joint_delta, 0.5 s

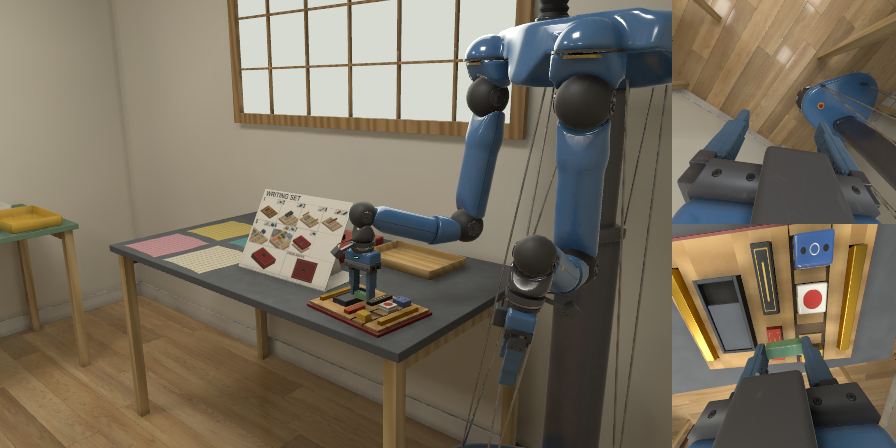R joints -4 2 105 0 -107 151, 446 -188 74, 1 0 -100, -56 83 -1, 49. L joints 43 -12 128 9 -113 -67, 305 377 124, 14 -8 -99, -47 -88 1, 94. Torso joints 738. Base. Camera 814 1274 654, -19 -95 -25, -98 20 -2

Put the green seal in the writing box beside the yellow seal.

R436462488501545609490 B500500500
